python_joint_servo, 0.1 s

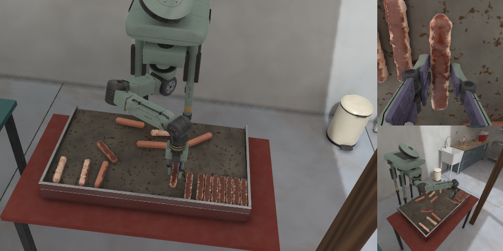R joints 34 112 -84 88 112 -97 57, 745 122 66, 0 0 -100, -1 -100 0, 28. Torso joints 569. Base. Camera 1789 153 1284, -74 0 -68, -8 99 9
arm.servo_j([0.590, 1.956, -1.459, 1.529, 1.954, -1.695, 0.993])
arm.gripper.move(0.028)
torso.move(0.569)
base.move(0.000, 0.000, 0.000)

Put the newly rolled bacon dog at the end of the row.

arm.servo_j([0.519, 1.925, -1.499, 1.451, 1.915, -1.677, 0.965])
arm.gripper.move(0.025)
